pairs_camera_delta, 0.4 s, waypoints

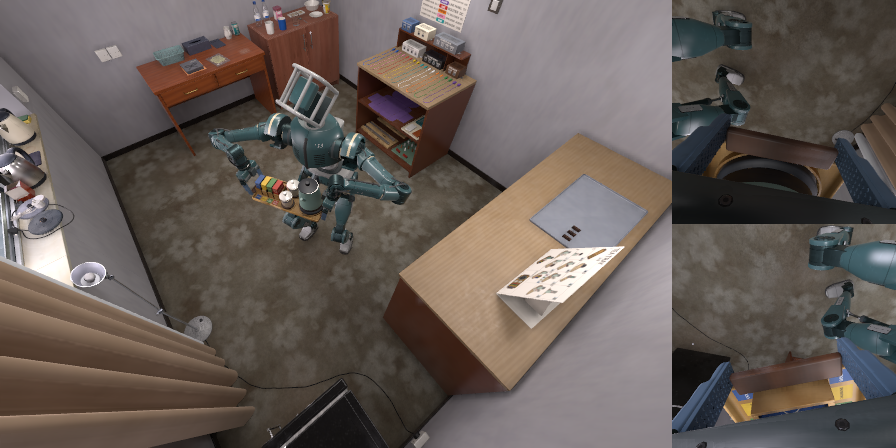R -409 -201 1416, 24 61 76, 40 -77 49, 100. L -36 -70 1317, -18 46 87, -39 78 -49, 100. Base. Camera 1298, -3 -54 -84

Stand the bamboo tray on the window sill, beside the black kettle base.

R: position x=-3 y=-2 z=-1 rotation rx=+0.2 ry=+0.1 rz=+0.3 grip=-12 | L: position x=+1 y=-1 z=-2 rotation rx=-0.2 ry=+0.3 rz=+0.4 grip=-12 | base forward=+37 left=-70 turn_left=-8.9
